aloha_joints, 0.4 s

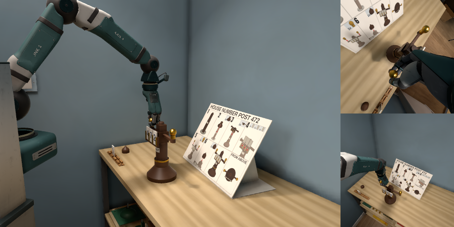R joints 47 25 101 54 99, 427 -352 1040, 50 33 -80, -67 -44 -60, 19, tips 14 27 124, 25 63 126, 6 61 125. Torso joints 679. Base. Camera -612 -610 1278, 97 16 -19, 17 -99 0
[0.825, 0.441, 1.758, 0.945, 1.736, 0.20, 0.014, 0.027, 0.124, 0.025, 0.063, 0.126, 0.006, 0.061, 0.125, 0.679, 0.000, 0.000, 0.000]

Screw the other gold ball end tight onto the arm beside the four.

[0.833, 0.465, 1.721, 0.958, 1.472, 0.31, 0.014, 0.022, 0.124, 0.025, 0.068, 0.126, 0.006, 0.066, 0.125, 0.679, 0.000, 0.000, 0.000]
